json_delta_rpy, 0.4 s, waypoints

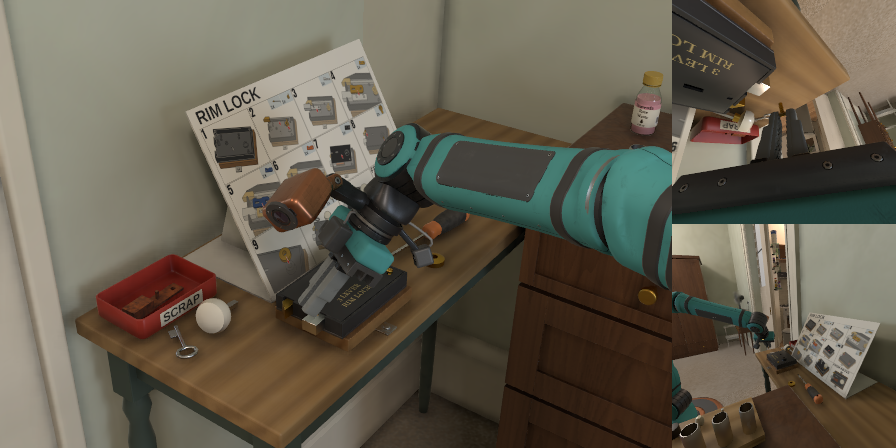R 640 164 88, 4 62 -78, -100 8 0, 8. Base. Camera -200 497 725, 79 -35 -50, -40 -92 1

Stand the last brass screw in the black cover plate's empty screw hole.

{"arm": {"position": {"x": 21.0, "y": -5.7, "z": 7.6}, "rotation": {"roll": 14.8, "pitch": -1.4, "yaw": -23.3}, "grip": 0.00}, "base": {"forward": 0.0, "left": -0.2, "turn_left": 0.0}}
